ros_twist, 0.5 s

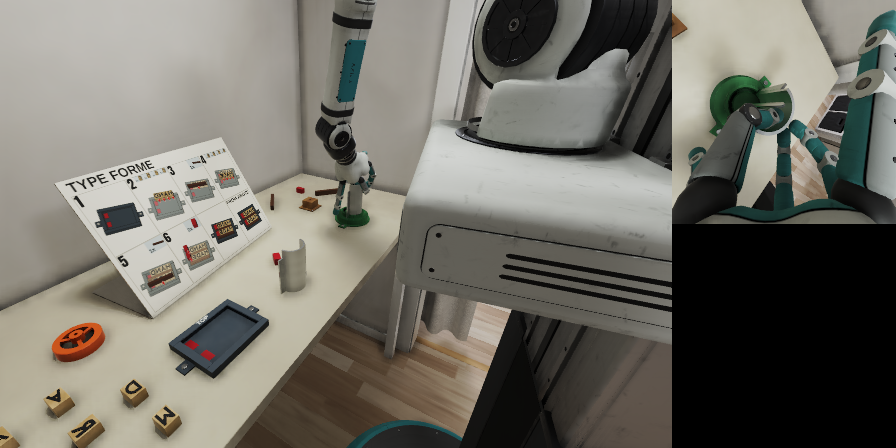R 357 -474 974, -17 -63 -76, -97 24 1, 13, tips 0 -14 146, 111 -36 131, 9 11 147, -9 12 147, -111 -36 131. Base. Camera 149 403 1316, 28 -84 -47, -95 -32 2

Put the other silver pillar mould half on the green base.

twist: {linear: {x: 0.003, y: 0.032, z: 0.109}, angular: {x: 0.08, y: -0.14, z: 0.01}}
gripper: {position: 0.023}
thumb: {thumb_x: 0.000, thumb_y: -0.010, thumb_z: 0.000}
index: {index_x: 0.000, index_y: 0.000, index_z: 0.000}
middle: {middle_x: 0.006, middle_y: 0.008, middle_z: -0.001}
ring: {ring_x: -0.005, ring_y: 0.007, ring_z: -0.001}
little: {little_x: 0.000, little_y: 0.000, little_z: 0.000}
cmd_vel: {linear: {x: 0.000, y: 0.000}, angular: {z: 0.000}}
